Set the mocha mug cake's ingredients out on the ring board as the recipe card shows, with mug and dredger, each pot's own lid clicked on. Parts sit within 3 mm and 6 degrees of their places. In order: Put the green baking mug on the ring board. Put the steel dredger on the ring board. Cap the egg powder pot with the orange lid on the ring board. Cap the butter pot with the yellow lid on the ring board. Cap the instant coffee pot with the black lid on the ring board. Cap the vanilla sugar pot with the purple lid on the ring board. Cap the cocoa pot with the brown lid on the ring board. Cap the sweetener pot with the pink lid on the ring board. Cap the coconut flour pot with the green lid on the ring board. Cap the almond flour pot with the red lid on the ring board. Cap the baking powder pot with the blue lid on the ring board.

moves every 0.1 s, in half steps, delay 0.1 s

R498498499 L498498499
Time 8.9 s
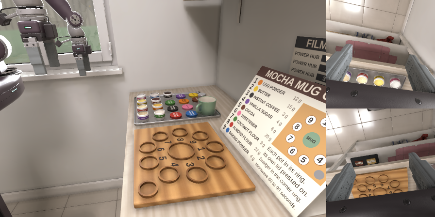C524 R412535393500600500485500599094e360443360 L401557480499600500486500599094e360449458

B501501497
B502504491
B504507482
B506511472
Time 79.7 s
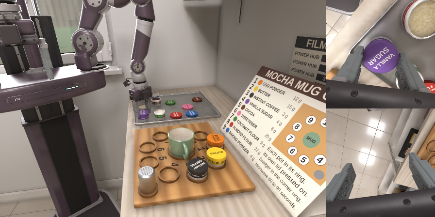C524 R417535359500600500579500561094e363445387 L469604457500600500575500567058e477477457

L507416474500492500500
L509410457500486500500
L512428446500482500500
L517450441499480502500
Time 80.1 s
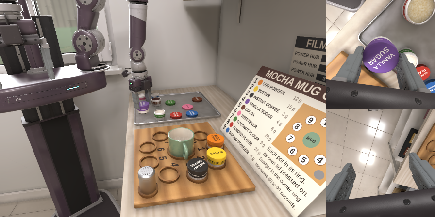C524 R417535359500600500579500561094e363445387 L471588450501600501569499572058e466460449

L520464440499480502500
L517476450497482501500
L511484461497482501500
L508486466498484499500e486494479
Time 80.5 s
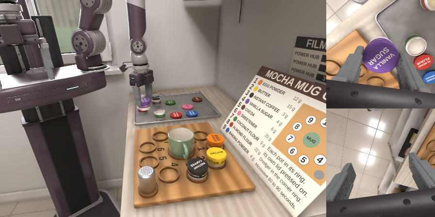C524 R418535358500600500579500561094e363445388 L474582439499600500558500581058e466456440

L508488468500486500500e486496479
L512488459500486500500e482498477
L516492438500486500500e483504467
L521496421500496500500e489510456
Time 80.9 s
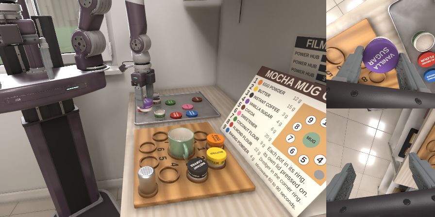C524 R417535359500600500579500561094e363445388 L477580430500600500549500587058e463455435

L525498407498512499500e495514448
L525498398498524499500e499516445
L525500398497526501500e501520446
L525500398497524501500e502522449
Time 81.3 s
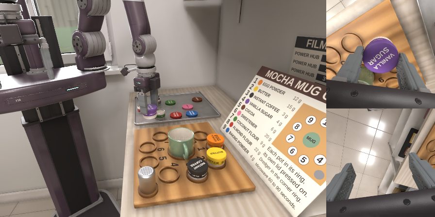C524 R417535358500600500579500561094e363445388 L483580410500600502558499582058e462459423

L526500397498522499500e504526448
L528500397498520499500e504530448
L528500397497518501500e507534452
L525504398497516501500e508540450
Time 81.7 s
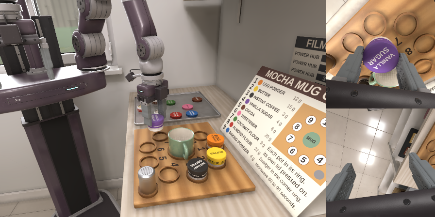C524 R417535358500600500579500561094e363444388 L489580388500600502570499572058e463466412

L524512400498514499500e511548447
L524526405496512498500e514560447
L523546415496510500500e518572448
L519560433497506501500e518576455
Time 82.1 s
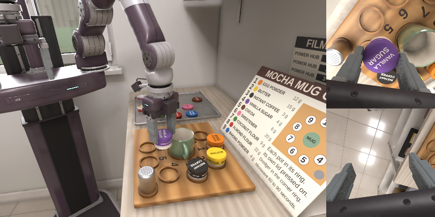C524 R417535358500600500579500561094e363444388 L495584366500600501576499564058e466479400

L509560462498504499500e515564467
L501546485e509542482
L499524497e505520494
Le503506499
